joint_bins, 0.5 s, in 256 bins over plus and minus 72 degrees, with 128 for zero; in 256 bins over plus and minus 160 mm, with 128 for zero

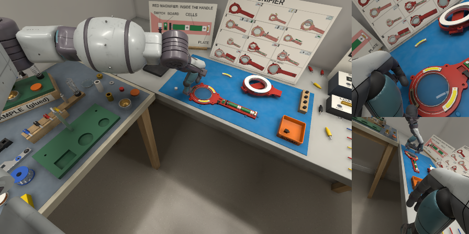R joints 60 91 -43 116 128 -50 -60, 541 -378 68, 1 19 -98, 39 90 18, 38, tips 21 29 153, 30 87 155, 6 87 154. L joints 103 59 -86 120 45 -67 65, 700 207 21, 0 1 -100, -100 7 0, 27, tips 24 -25 133, 25 -91 135, 9 -54 92. Torso joints 420. Base. Camera 207 34 500, 53 27 -80, 46 -89 0

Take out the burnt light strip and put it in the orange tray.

128 128 128 128 128 128 128 81 128 128 128 128 128 128 128 128 128 126 128 128 127 126 129 129 61 128 128 128 128 128 128 128 128 128 128 128 128 128
